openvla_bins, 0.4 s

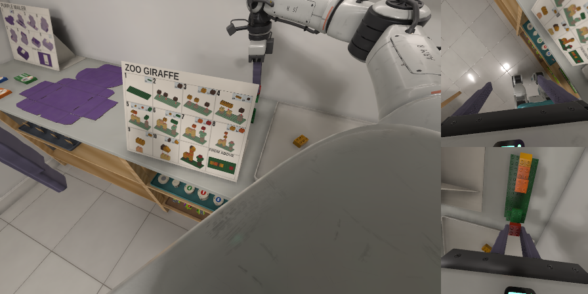R 138 -229 634, 12 64 76, 24 -76 61, 30. L -277 78 197, 0 62 78, 80 -47 37, 128. Base. Head -37 52. Camera 498, 0 -62 -78

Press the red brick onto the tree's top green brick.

117 131 135 127 128 129 41 128 128 128 128 128 128 255 128 128 128 128 128
